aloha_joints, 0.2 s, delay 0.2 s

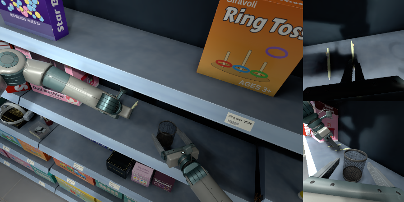R joints -66 116 38 105 64 18 -155, 705 -298 55, 68 68 -26, 71 -71 0, 111. L joints 105 4 -114 87 -114 65 92, 758 -69 21, 61 -1 -79, -2 -100 0, 9. Torso joints 873. Camera 171 -382 752, 69 23 -69, 40 -91 11
[1.836, 0.064, -1.985, 1.510, -1.984, 1.133, 1.609, 0.07, -1.151, 2.031, 0.668, 1.836, 1.121, 0.319, -2.704, 0.87, 0.873]

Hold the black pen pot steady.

[1.872, 0.073, -2.004, 1.612, -2.133, 1.167, 1.745, 0.00, -1.159, 2.053, 0.661, 1.828, 1.177, 0.333, -2.750, 0.58, 0.875]
